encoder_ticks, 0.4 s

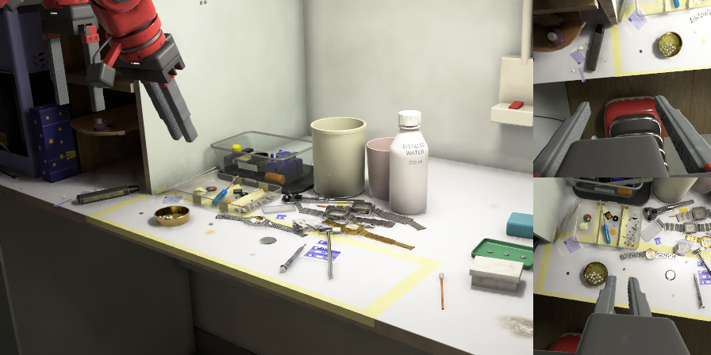R joints 15 8 -28 25 -48 -32 -25, 651 -127 153, 42 4 -90, 8 -100 -1, 14. L joints 29 15 -36 14 -49 -39 9, 605 45 189, 0 0 -100, 0 -100 0, 80. Torso joints 721. Camera 48 -815 391, 71 63 -33, 65 -76 -5
2224,2134,1729,2330,1506,1688,1767,14,2375,2219,1642,2205,1495,1604,2145,80,721

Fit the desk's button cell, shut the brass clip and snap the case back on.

2224,2134,1728,2330,1505,1688,1766,14,2378,2220,1640,2204,1496,1604,2148,80,675
